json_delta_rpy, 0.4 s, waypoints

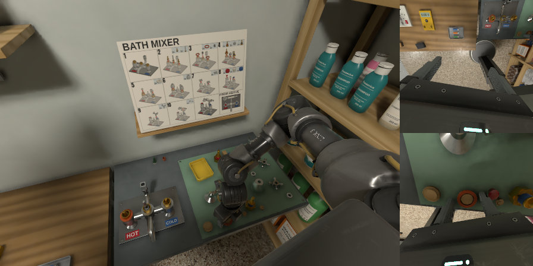R 341 -269 20, 0 -1 -100, 20 -98 1, 58. L 400 271 531, 0 0 -100, -39 -92 0, 110. Base. Head -27 43. Camera 124 -38 767, 65 -33 -69, -46 -89 0

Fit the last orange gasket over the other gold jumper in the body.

{"right": {"position": {"x": -0.5, "y": -0.5, "z": -0.2}, "rotation": {"roll": 0.0, "pitch": 0.0, "yaw": 0.5}, "grip": 0.34}, "left": {"position": {"x": 0.0, "y": 0.1, "z": -0.1}}, "base": {"forward": 0.2, "left": 0.0, "turn_left": 0.0}, "head": {"pan": 0.1, "tilt": 0.0}}
